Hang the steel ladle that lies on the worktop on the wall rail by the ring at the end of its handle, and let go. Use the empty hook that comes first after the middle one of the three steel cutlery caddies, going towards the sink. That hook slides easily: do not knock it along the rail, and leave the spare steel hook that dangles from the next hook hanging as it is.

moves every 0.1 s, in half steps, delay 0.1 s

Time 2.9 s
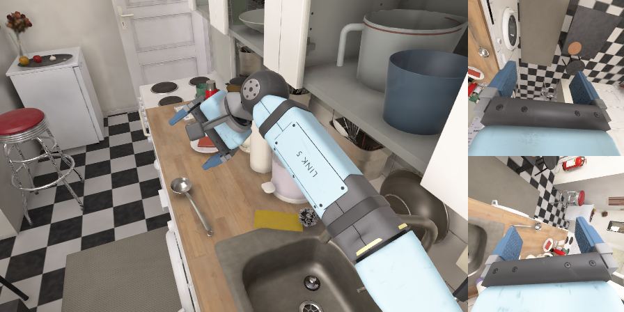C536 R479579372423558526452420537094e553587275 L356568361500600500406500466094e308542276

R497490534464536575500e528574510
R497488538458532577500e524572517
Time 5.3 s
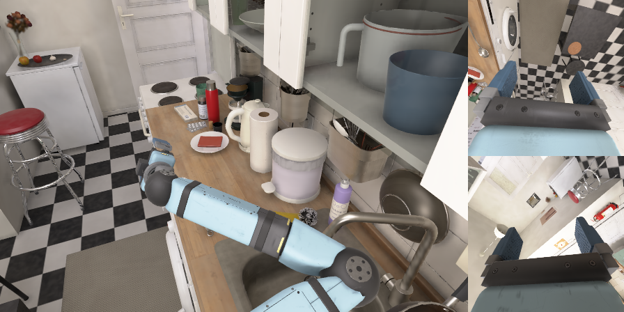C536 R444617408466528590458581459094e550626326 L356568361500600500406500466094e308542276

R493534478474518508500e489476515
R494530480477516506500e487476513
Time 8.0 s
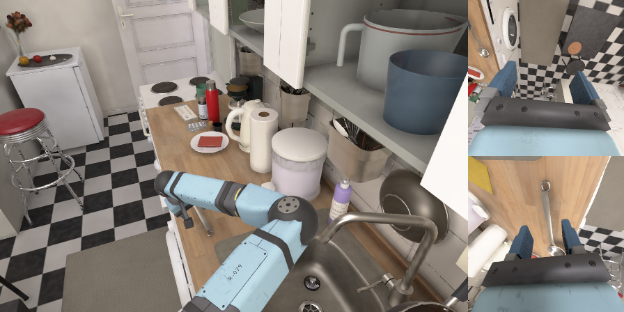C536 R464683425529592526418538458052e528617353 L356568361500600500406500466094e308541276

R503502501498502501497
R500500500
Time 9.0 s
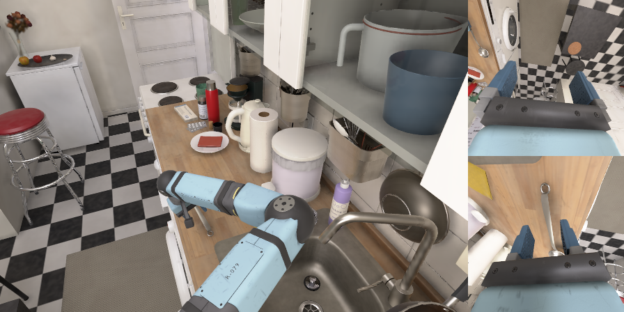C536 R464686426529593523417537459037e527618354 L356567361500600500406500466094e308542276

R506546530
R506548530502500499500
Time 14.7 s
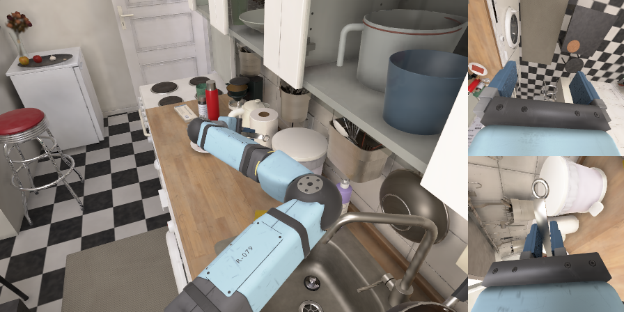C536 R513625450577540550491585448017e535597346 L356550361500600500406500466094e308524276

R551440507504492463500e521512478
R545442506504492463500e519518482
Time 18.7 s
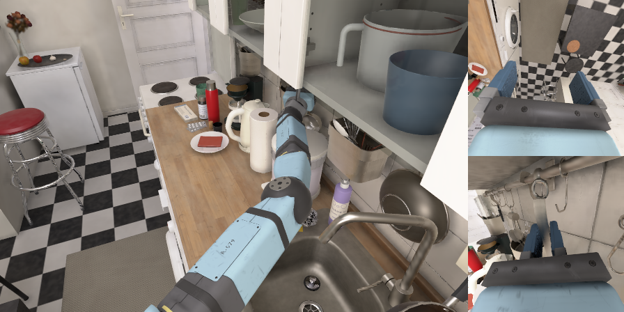C536 R562604495544471585587492452017e525607357 L356550361500600500406500466094e308524276

R500526507501516504500
R499520506501514502500
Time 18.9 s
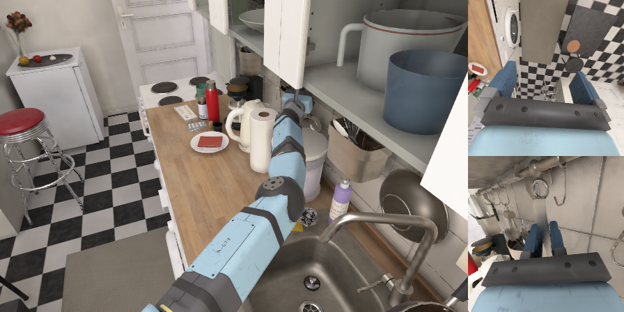C536 R562607496549472582585493447017e522609359 L356550361500600500406500466094e308524276

R499512503501508502500
R500506500501504502500
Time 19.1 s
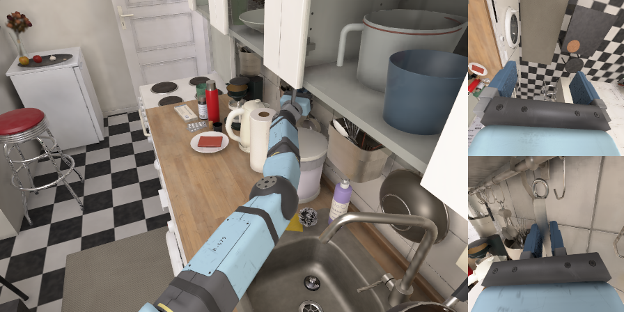C536 R562609497553472580582494443017e519611361 L356550361500600500406500466094e308524276

hold
hold
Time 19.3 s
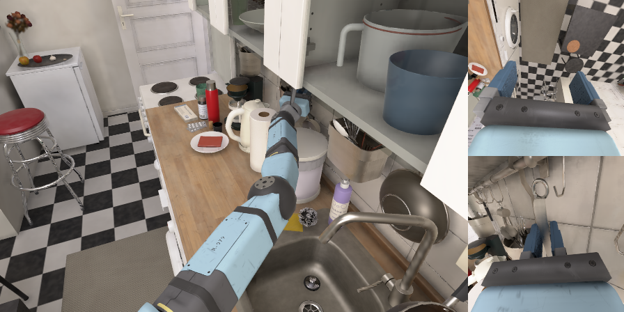C536 R562609497554472579582495443017e518611362 L356550361500600500406500466094e308524276

hold
R503498501498500501500
R506498501
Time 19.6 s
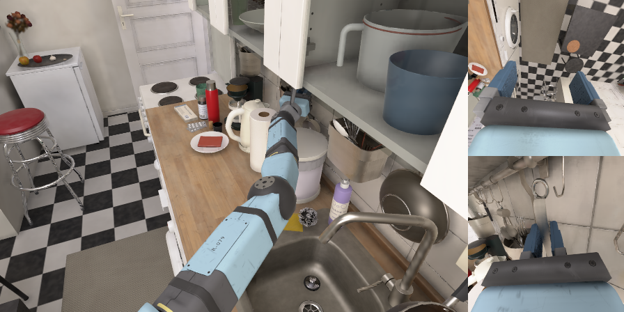C536 R562609497554472579582495443017e518611362 L356550361500600500406500466094e308524276

R508498502497500502500
R513498501492500503500
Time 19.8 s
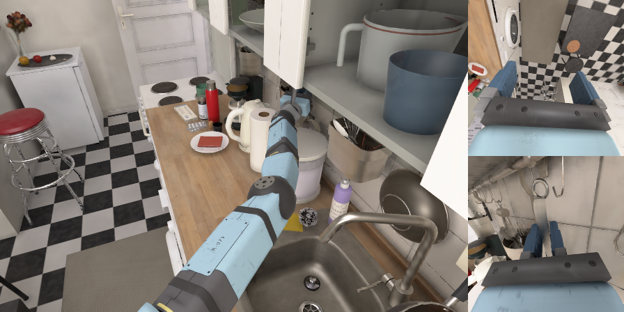C536 R563609497554473580582495443017e518611362 L356550361500600500406500466094e308524276

R516498501491500504500
R517498503492502506500
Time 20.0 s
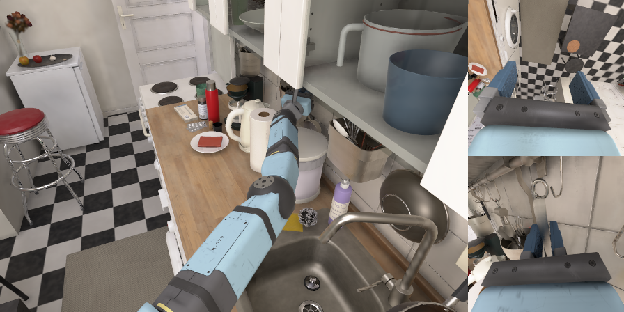C536 R564609497555476580582494443017e518611362 L356550361500600500406500466094e308524276

R515500504492502506500
R511500502492500503500
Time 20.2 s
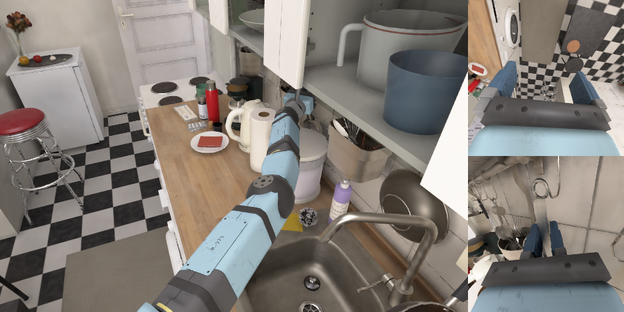C536 R566609497555480581582495443017e517611363 L356550361500600500406500466094e308524276

R511500502495500503500
R513498501496502505500
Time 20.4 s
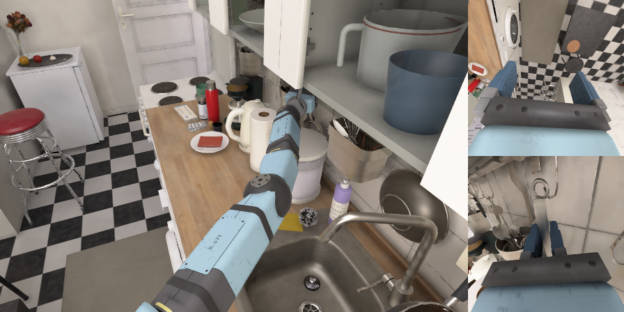C536 R567609498556483581582495443017e516611363 L356550361500600500406500466094e308524276

R508500502
R506502501497500502500
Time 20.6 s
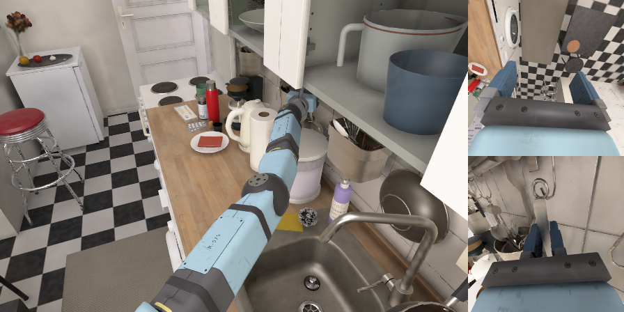C536 R569609498556485581582496443017e515611364 L356550361500600500406500466094e308524276

R506506501
R506506501498500501500
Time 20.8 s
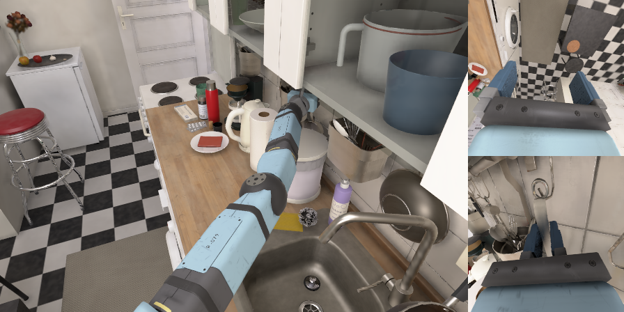C536 R569609498556487581582497443017e514611365 L356550361500600500406500466094e308524276

R506508501
R506510501498500501500
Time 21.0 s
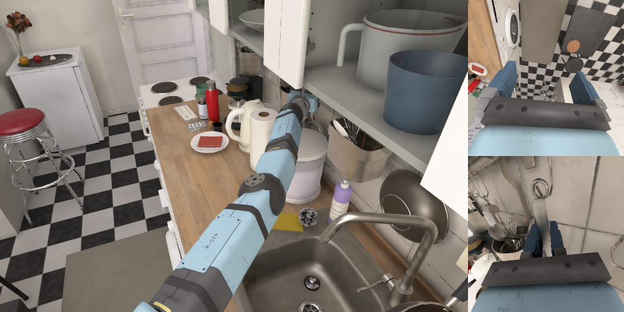C536 R570610498556487582582497443017e513612366 L356550361500600500406500466094e308524276

R506512501
R508516502497500502500
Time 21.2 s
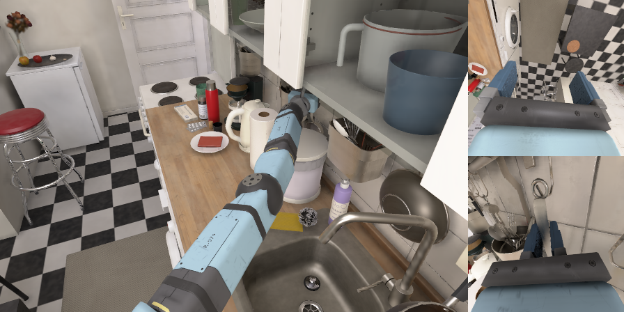C536 R570610498556487582582497443017e512612366 L356550361500600500406500466094e308524276

R508518502497498502500
R509520503497496502500
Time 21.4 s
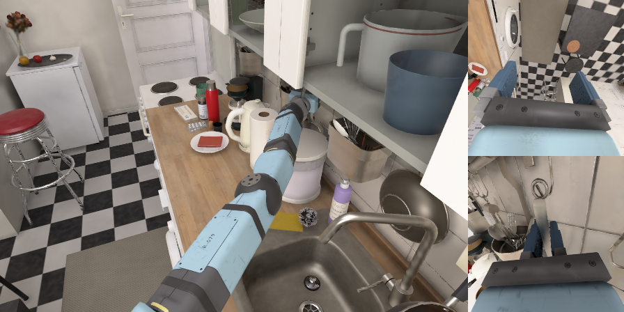C536 R570610498556488582582497443017e512613366 L356550361500600500406500466094e308524276

R509522503495496503500
hold
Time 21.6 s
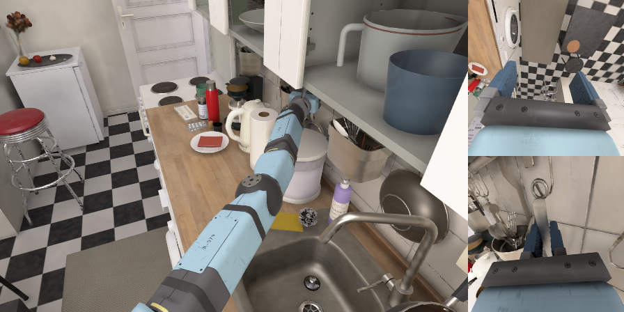C536 R570610498555488583583497445017e512613366 L356550360500600500406500466094e308524276

hold
R509522506
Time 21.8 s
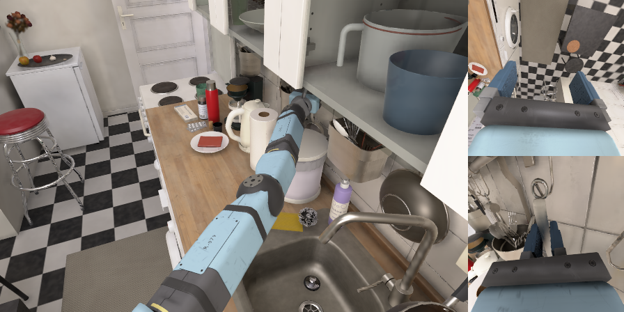C536 R570610498554488583584497445017e513612366 L355550360500600500406500466094e308524276

hold
hold
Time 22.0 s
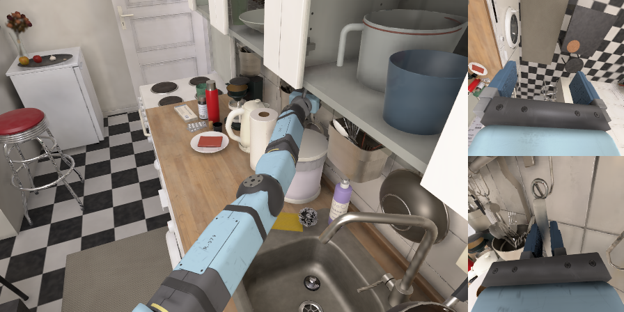C536 R570610498554488583584497445017e513613366 L355550360500600500406500466094e308524276

R508514504497500502500
R504508502498500501500
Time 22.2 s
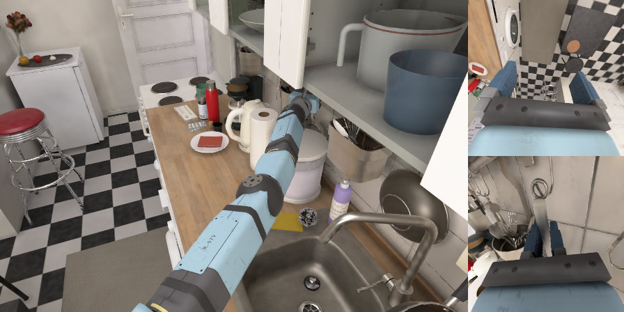C536 R570610498554488583584497445017e513613366 L355550360500600500406500466094e308524276

R503502501500500500500
R500498500
